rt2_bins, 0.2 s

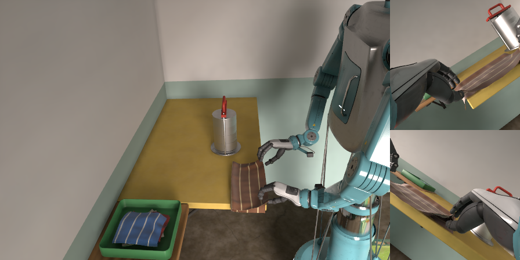R 371 -113 39, 62 28 -73, 74 9 67, 20, tips 15 29 124, 21 64 125, 4 64 125. L 373 131 39, 63 -29 -72, -74 6 -67, 22, tips 15 -28 124, 21 -65 125, 4 -65 125. Base. Camera 437 1080 865, 17 -86 -48, -99 -15 -8

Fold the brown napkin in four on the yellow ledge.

0 118 128 135 128 128 128 192 128 125 128 128 131 128 128 131 128 119 128 136 128 128 126 186 128 130 128 128 126 128 128 126 128 128 128 128
